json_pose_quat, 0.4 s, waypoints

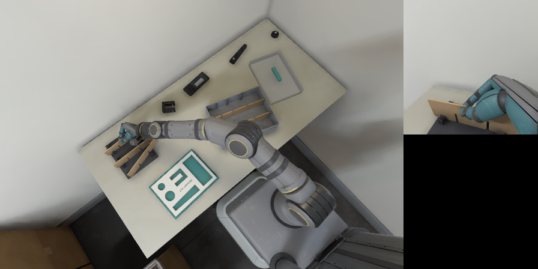R 653 339 63, 4 73 -68, 100 -6 -1, 0, tips 13 32 105, 14 44 106, 6 36 62. Base. Camera 218 245 992, 26 -17 -95, -62 -78 -3
{"arm": {"position": [0.653, 0.339, 0.063], "rotation": [0.277, -0.668, -0.627, -0.290], "gripper": 0.000, "thumb": [0.013, 0.032, 0.105], "index": [0.014, 0.044, 0.106], "middle": [0.006, 0.036, 0.062]}, "base": [0.000, 0.000, 0.000]}

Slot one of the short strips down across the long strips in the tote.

{"arm": {"position": [0.654, 0.339, 0.099], "thumb": [0.013, 0.037, 0.103], "index": [0.015, 0.043, 0.105], "middle": [0.006, 0.036, 0.059]}}
